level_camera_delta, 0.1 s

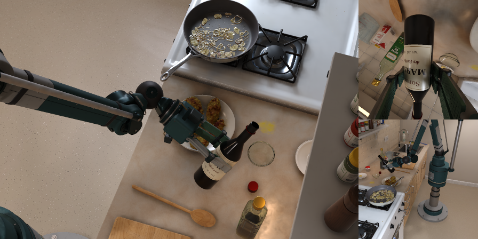R 119 1297 546, 76 41 -50, 29 47 83, 72. Camera 2349, -2 89 46, 100 2 0

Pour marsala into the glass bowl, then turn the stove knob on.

R508507495493493515490
